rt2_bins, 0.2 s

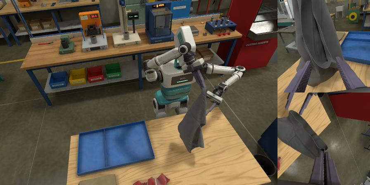R 503 -64 660, 56 33 -76, 56 53 64, 3. L 459 34 335, 44 -83 -34, -88 -47 0, 64. Base. Camera 1160 -601 1386, -70 14 -70, 24 97 -4

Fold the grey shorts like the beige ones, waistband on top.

0 128 128 128 128 128 128 244 132 119 124 128 128 128 127 128 128 128
